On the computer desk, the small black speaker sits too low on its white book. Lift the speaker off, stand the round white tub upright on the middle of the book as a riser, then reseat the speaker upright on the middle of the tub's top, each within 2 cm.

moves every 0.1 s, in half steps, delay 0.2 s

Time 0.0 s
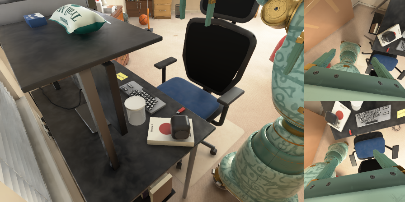C541 R538559421500600499435500576110e590500472 L585562321500600500436500577110e645511281

hold
R498508498498500502500e492512510
R494522494496500504500e480534522
R484546490492500510500e471554531
R474574486488500516500e469566537
R468590479486500520500e467572535
R469598473484502522500
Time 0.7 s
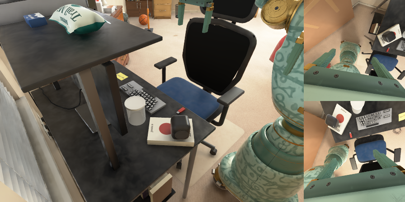C541 R534571418491599492436500577110e585510478 L585562321500600500436500576110e645511281

R471598465484506522500
R473598457484508522500 L502498500
R479594448486512522500e452560497
R487590440488516520500e440570487
R495584430490520518500e428598477
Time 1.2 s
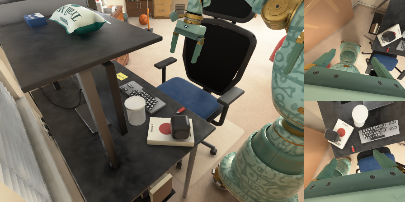C541 R527595409474595482441499581110e574527482 L585562321500600500436500576110e645511281

R501578424492526516500
R506570418492532514500
R510560414494534512500e448706417
R516550410496536510500e460678389
R522540406498538508500e466634371
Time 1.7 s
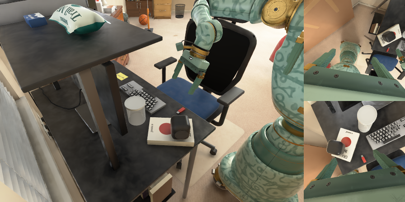C541 R527617386457589485466500594110e556568470 L585562321500600499436500577110e645511282

R524534412500536506500e474592373
R522530420500532506500e482562382
R519522438500524506500
R515514460498516504500
R508506480498510502500
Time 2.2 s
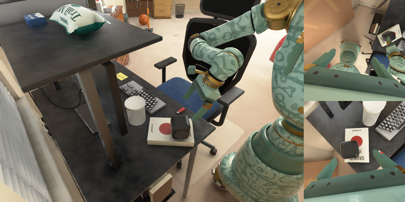C541 R532625367451587497493499600110e550592439 L585562321500600500436500576110e645511281

hold
hold
R500500500
hold
R500500500
R496508500
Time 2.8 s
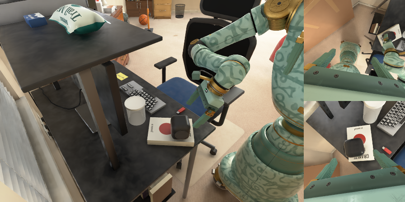C541 R533626364450587498497500600110e550594435 L585562321500600500436500576110e645511281

R490522500500502500500
R478542502500506500500
R470556501500506500500
R466562501
R464564501
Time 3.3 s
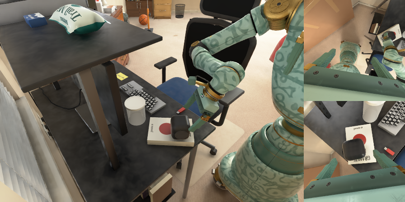C541 R528634364450587500500500600110e552597436 L585562321500600500436500576110e645511281

R468556501
R476542502
R484528500
R492516500
R496508502
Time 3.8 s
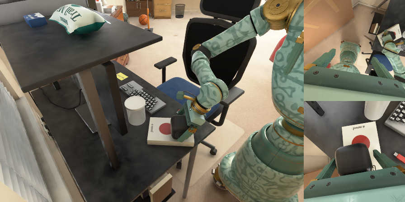C541 R521647364450587501501500600110e554600436 L585562321500600500436500576110e645511281

hold
hold
R502498500500502500460
R502498500500502500460
R502498498500500500460
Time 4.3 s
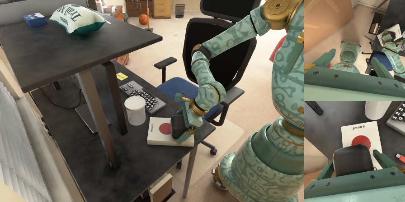C541 R520648365450587501501500600108e554600436 L585562321500600500436500576110e645511281

R500498500500500500478
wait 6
R502498500
hold
hold
R500482500
R496468494
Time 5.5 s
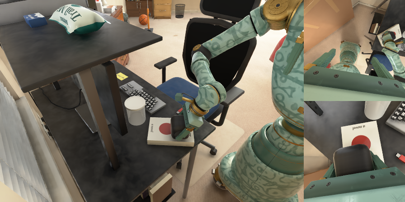C541 R520648364450587501501500600080e554600436 L585562321500600500436500576110e645511281

R474462474
R453464451
R435476435
R427490427
R423498425
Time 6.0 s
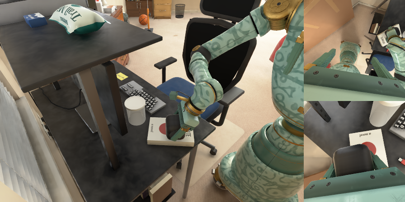C541 R511641355451587501501499600080e551598426 L585562321500600500436500576110e645511282

R425498425e492474410
R429502427e496468408
R435508435e502470410
R457528455e509484434
R480544478e513498460
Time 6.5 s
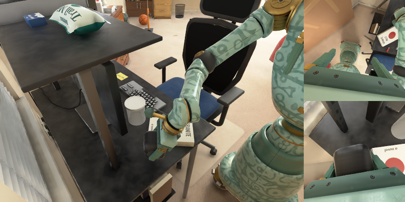C541 R490644335451587501502499600080e550592400 L585562321500600500436500576110e645511282

R494550494e514506480
R498546500
R502532502
R502520502
hold
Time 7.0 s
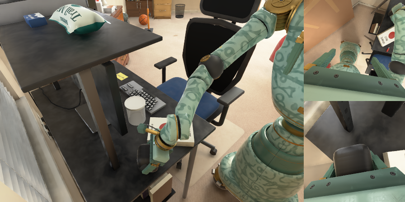C541 R488655333450587501501500600080e553592393 L585562321500600500436500576110e645511282

hold
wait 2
R502502500
R502504500
R502496500
hold
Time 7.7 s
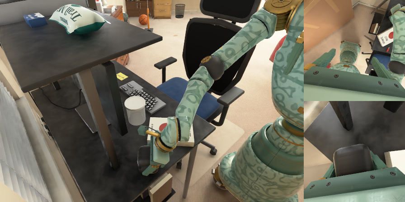C541 R488656333450587500501500600080e554593393 L585562321500600500436500576110e645511281

hold
hold
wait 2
R500500500
R500502500500500502530
hold
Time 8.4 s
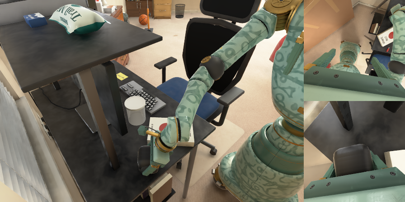C541 R488656333450587501501500600080e554593392 L585562321500600500436500576110e645511281

R502504502
hold
R502496502
R508482500
R516466500
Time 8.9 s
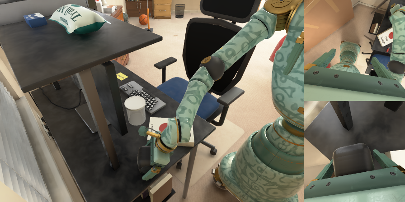C541 R488657333450586501501500600110e554593393 L585562321500600500436500576110e645511281

R530444501
R542426505
R544420521500498502500
R533428545500496504500e483502568
R513452574500494508500e482500594
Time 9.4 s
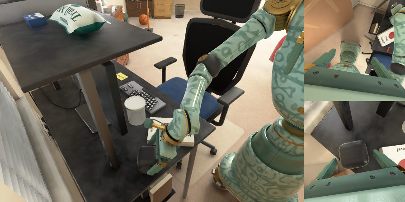C541 R497641334449586500500500600110e551595402 L585562321500600500436500576110e645511281

R496476598500492512500e486498614
R488488610500492514500
R486488612500492514500
R486486610500492514500
R488488610500490514500
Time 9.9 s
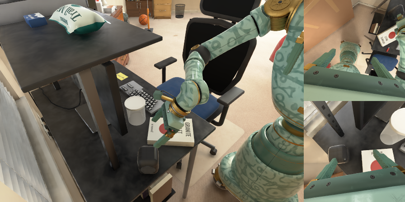C541 R496633359439579495493501600110e549593432 L585562321500600500436500576110e645511281

R488488610498490514500
R486486608498492514500
R488488600500492514500
R490488588500492512500
R493490566500494508500
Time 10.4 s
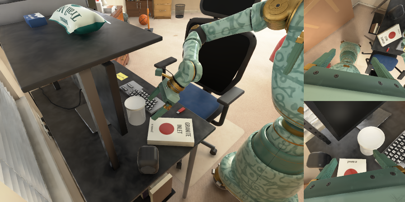C541 R493630388430570488484501599110e554579462 L585562321500600500436500576110e645511281

R495494540500498506500
R498498518
R500500506500500500500
hold
hold
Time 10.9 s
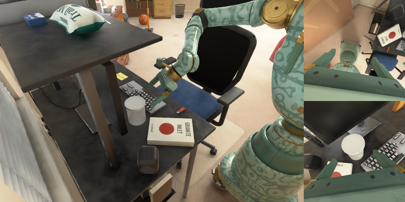C541 R492629397427567486482500598110e557570470 L585562321500600500436500576110e645511281

R488510498
R472522493
R452540489
R438554485e487546460
R438558485
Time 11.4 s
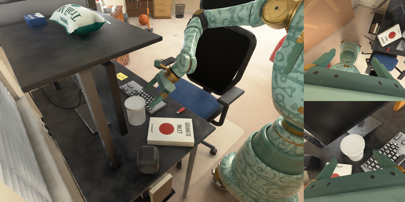C541 R486633396427567486482500598110e556575467 L585562321500600500436500576110e645511282

R446550489
R462536493
R476520496
R490508498
hold
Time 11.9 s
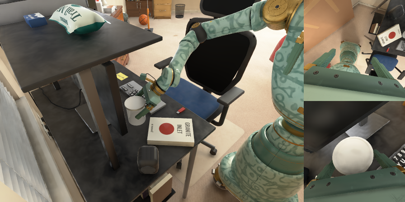C541 R473645394427567486482500598110e553585457 L585562321500600500436500576110e645511282

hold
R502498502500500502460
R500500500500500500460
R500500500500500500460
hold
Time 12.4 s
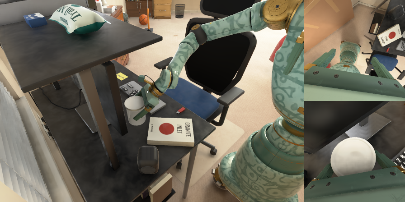C541 R473646394427567486482500598086e553585457 L585562321500600500436500576110e645511281

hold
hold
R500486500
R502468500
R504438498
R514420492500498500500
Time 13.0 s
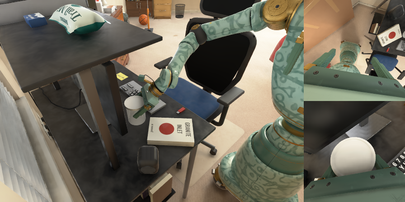C541 R473641394427567486482500598087e553584458 L585562321500600500436500576110e645511281

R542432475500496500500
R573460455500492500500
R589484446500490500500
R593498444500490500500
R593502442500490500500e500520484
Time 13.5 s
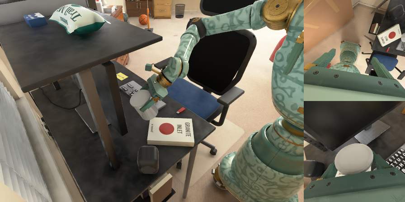C541 R486629385427566483477500597090e553579461 L585562321500600500436500576110e645511282

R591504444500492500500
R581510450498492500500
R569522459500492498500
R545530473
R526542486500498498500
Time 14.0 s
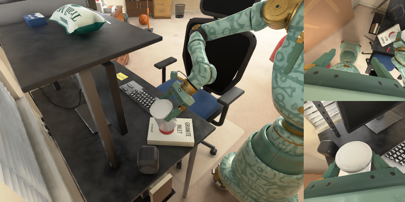C541 R508631372428566477469499595086e554587456 L585562321500600500436500576110e645511282

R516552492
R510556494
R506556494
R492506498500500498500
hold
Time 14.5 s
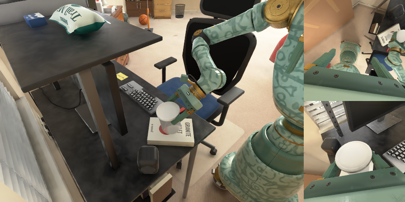C541 R511632371423560478470497595087e556590455 L586561321499600500436500576110e645511281

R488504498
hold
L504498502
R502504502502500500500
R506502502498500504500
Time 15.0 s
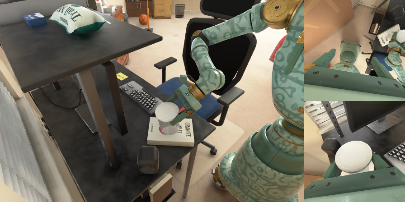C541 R510632371423560477470498595086e556591455 L585562321500600500436500576110e645511281

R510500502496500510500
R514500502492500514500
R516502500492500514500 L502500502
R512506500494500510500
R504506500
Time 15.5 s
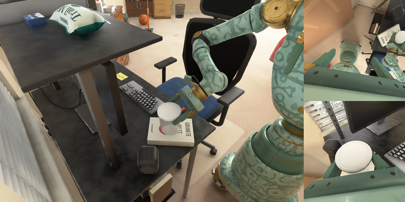C541 R513632371418552475470499596086e558593456 L585562321500600500436500576110e645511281

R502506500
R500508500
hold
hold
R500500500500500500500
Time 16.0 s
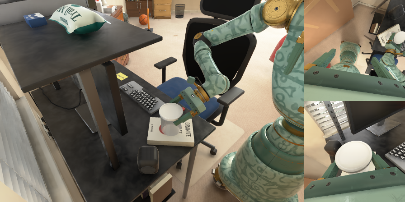C541 R513633371416548474471500596086e559594457 L585562321500600500436500576110e645511281

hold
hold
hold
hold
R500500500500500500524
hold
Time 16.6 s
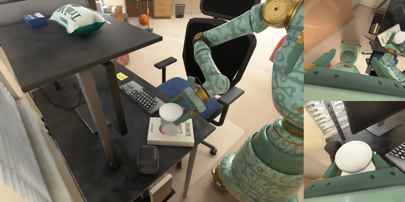C541 R513633371416548474471500596086e559594457 L585562321500600500436500576110e645511281

hold
hold
R504498502500500498500
R516500506502500496500
R536500513502502494500
R564492521502504492500
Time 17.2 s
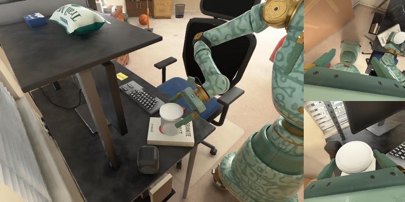C541 R514633371417550474471500596110e559594457 L585562321500600500436500576110e645511281

R580480524502506490500
R568466507502510484500e510524488
R540452483504514478500e501538454
R497444458504516476500e492544418
R463442437504516476500e482542388
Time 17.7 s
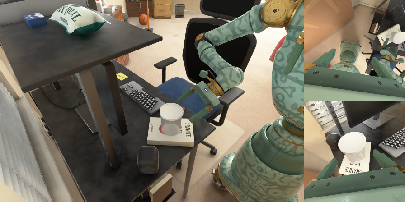C541 R530626374423561481478502597110e562599455 L585562321500600500436500576110e645511281

R445448425504516474500e479532368
R443462421504514474500e479514366
R442490419504514476500e480496380
R442520419502512478500
R445546423502510482500
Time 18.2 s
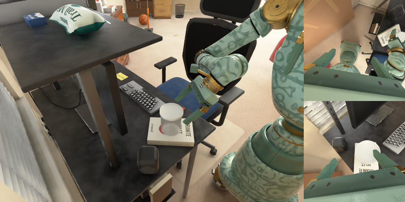C541 R517616354438578494492501600110e556604423 L585562321500600500436500576110e645511281

R449562431502508486500
R453566439500508490500
R459560447500506492500
R473544463498504494500
R482526478498502498500
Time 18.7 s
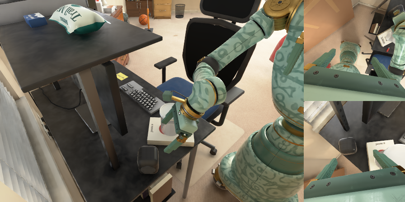C541 R504630338449586501500499600110e555599403 L585562321500600500436500576110e645511281

R490510492
hold
R500500502
hold
hold
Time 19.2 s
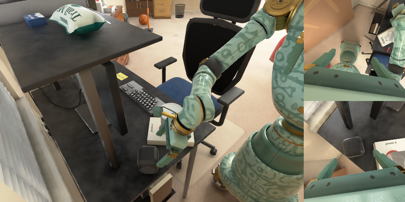C541 R501635333451587501501500600110e555598399 L585562321500600500436500576110e645511281

R500502500
R492512500
R480528500
R466550499
R458566497
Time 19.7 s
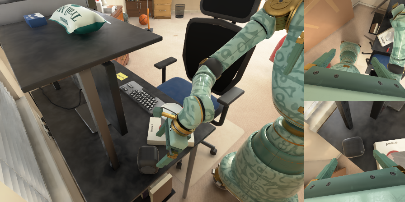C541 R500637333451587501501500600110e555598399 L585562321500600500436500576110e645511281

R458570499
R462562501498498502500
R474544500
R484526500
R494510500
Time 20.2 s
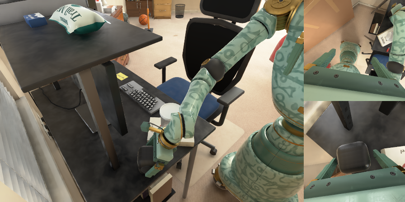C541 R489654333451587501501500600110e556595392 L585562321500600500436500576110e645511281

R498502500
hold
R500498500500500500460
R500498500500500500460
R502498500500500500460
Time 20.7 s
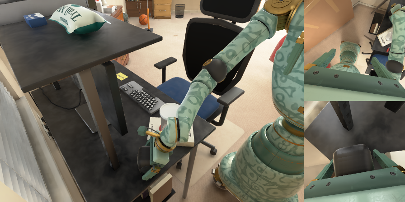C541 R488657333450587500501500600108e556595391 L585562321500600500436500576110e645511281

R502498502500500500478
hold
hold
R500498500
hold
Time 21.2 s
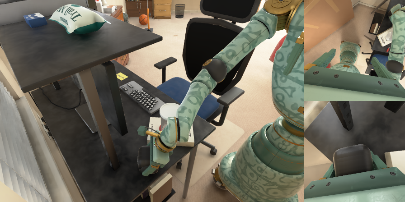C541 R488657333450587500501500600080e556595392 L585562321500600500436500576110e645511281

hold
R500484500
R502466500
R502436500e484488518
R502410500e478482520
R500392500e478476514
R502390502e482474506
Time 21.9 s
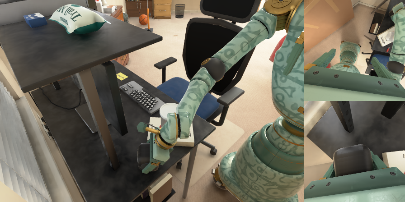C541 R488647333450587500500500600080e553593395 L585562321500600500436500576110e645511281

R504388504e484474504
R512392512e486480508
R533414535e491504530
R555442557e499528552
R567472575e507542568
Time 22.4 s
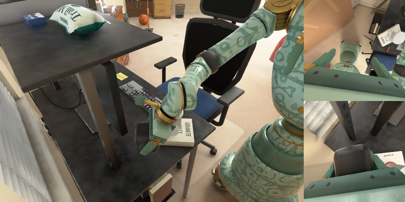C541 R492617336450587500500501600080e549589400 L585562321500600500436500576110e645511281

R566492585e513542576
R558500591e512536582
R548502597e508520592
R536506593e498494600
R526510581e498482594
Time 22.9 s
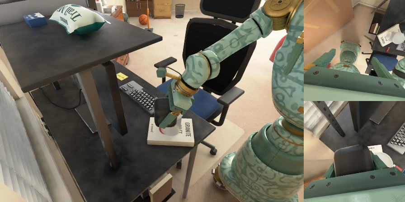C541 R507614356449586499500501600080e552599422 L585562321500600500436500576110e645511281

R517524554
R509534530
R504532514
R502520506
R502508502
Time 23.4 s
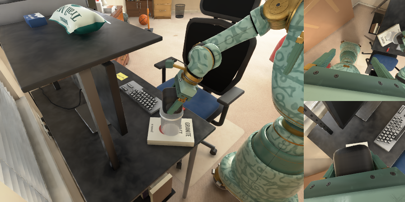C541 R511620371450587500500500600080e554599437 L585562321500600500436500576110e645511281

hold
hold
R500498500500500500500
hold
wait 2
R500500500500500500530
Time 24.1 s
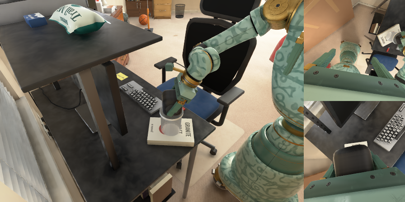C541 R511621372450587500501500600080e554599437 L585562321500600500436500576110e645511281

hold
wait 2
R502498502
R508490500
R518480500
R532456499e480472502
